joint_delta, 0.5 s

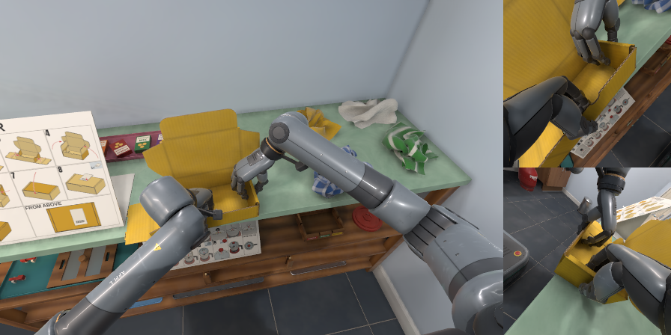R joints 34 39 -34 100 81 -80 -50, 529 -88 854, -1 1 -100, -8 100 1, 12, tips 17 34 122, 25 62 125, 6 63 124, -14 63 120. L joints 16 28 -45 122 14 -85 44, 471 41 838, -13 -3 -99, -96 26 12, 16, tips 17 -23 124, 24 -52 124, 6 -58 123, -13 -51 121. Torso joints 640. Base. Camera 127 -15 1395, 67 -13 -73, -19 -98 0

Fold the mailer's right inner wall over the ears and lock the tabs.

R502500501498502499498489t503523491i498480492m500492497r500497499 L525486519565525399511528t500506500i502475501m500481502r498474500 B500500500
